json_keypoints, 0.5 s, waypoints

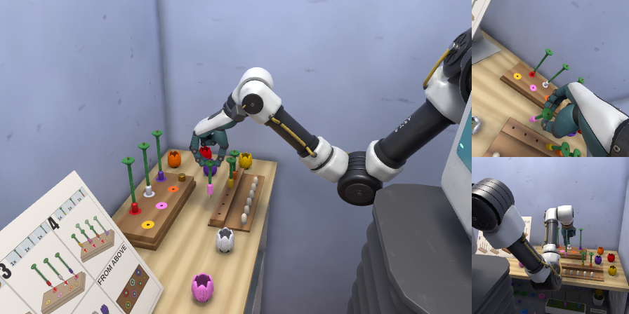R 500 -299 163, 0 0 -100, 100 -1 0, 22, tips 15 27 124, 24 63 125, 6 64 125, -10 41 62, -21 39 56. Base. Camera 292 452 597, 16 -86 -48, -98 -20 3
{"arm": {"points": [500.2, -298.6, 282.9, 479.4, -298.4, 162.9, 521.3, -298.6, 163.0], "thumb": [15.2, 26.8, 124.3], "index": [24.2, 63.4, 125.1], "middle": [6.1, 64.1, 124.9], "ring": [-9.6, 40.6, 61.9], "little": [-21.5, 39.4, 56.3]}, "base": [0.0, 0.0, 0.000]}

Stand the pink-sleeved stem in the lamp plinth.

{"arm": {"points": [599.7, -258.0, 288.8, 586.0, -257.7, 168.8, 613.2, -258.2, 168.8], "thumb": [15.4, 31.2, 123.5], "index": [23.8, 61.3, 124.5], "middle": [6.0, 62.1, 124.3], "ring": [-9.7, 40.7, 62.0], "little": [-21.2, 39.4, 56.7]}}
